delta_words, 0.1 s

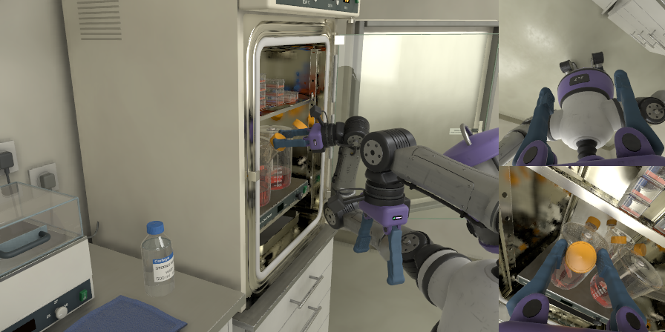R 90 292 1197, -93 15 33, 30 -18 94, 48. L 230 398 693, 0 100 0, -27 0 96, 100. Camera 607, 0 30 95, 100 1 0

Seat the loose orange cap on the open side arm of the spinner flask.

R left 2 down 1 away 1 tipnear 5 cw 7 tipleft 3 close 18 L right 0
